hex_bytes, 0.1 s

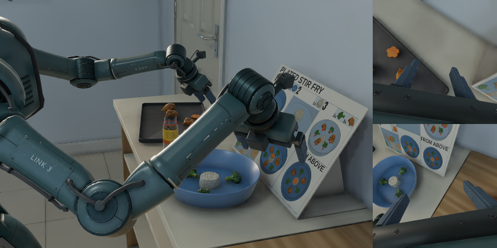R 177 391 852, 33 76 55, 85 1 -53, 110. L 75 496 1465, 50 79 34, 58 -2 -82, 63. Base. Camera 611, 0 37 93, 100 -1 0

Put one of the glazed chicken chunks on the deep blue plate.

8008008008008008000007C06D281388F7FC74B6D7800800800
